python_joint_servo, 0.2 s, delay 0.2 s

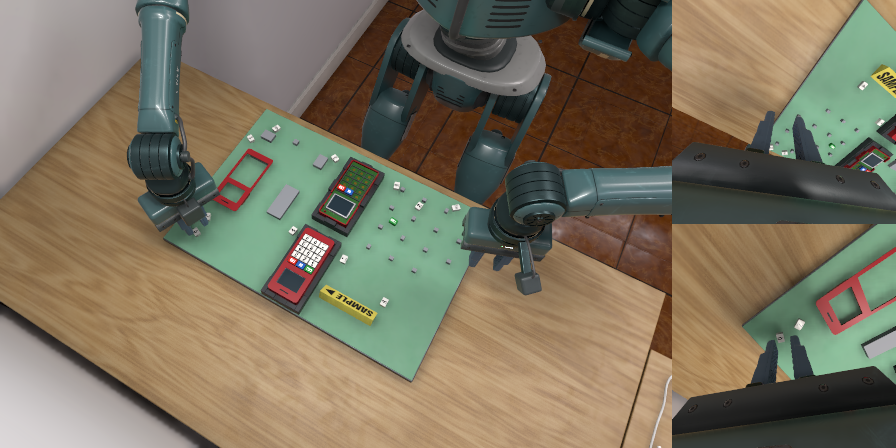R joints 93 34 -114 66 -78 71 -37, 574 -258 49, -1 0 -100, -92 38 1, 19. L joints 95 51 -100 113 -90 83 -98, 419 204 114, 0 0 -100, 34 -94 0, 27. Torso joints 419. Base. Camera 791 139 838, -39 -21 -90, -49 87 1
right.servo_j([1.624, 0.586, -1.983, 1.156, -1.364, 1.246, -0.650])
right.gripper.move(0.019)
left.servo_j([1.653, 0.887, -1.742, 1.974, -1.567, 1.453, -1.713])
left.gripper.move(0.027)
torso.move(0.419)
base.move(0.000, 0.000, 0.000)

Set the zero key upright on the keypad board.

right.servo_j([1.618, 0.579, -1.982, 1.134, -1.367, 1.241, -0.659])
